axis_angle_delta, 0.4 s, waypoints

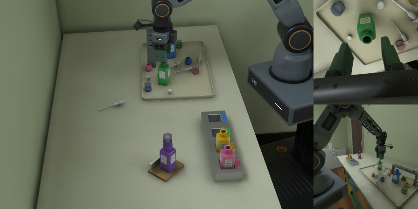R 507 -150 131, -1 0 -100, -61 -80 0, 52. Base. Camera 1086 1373 1082, -27 -76 -58, -93 36 -3

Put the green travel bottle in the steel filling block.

position: 0.0 -0.2 -1.3; rotation: -0.19 -0.08 -0.98 0.4
base: 0.0 0.0 0.0
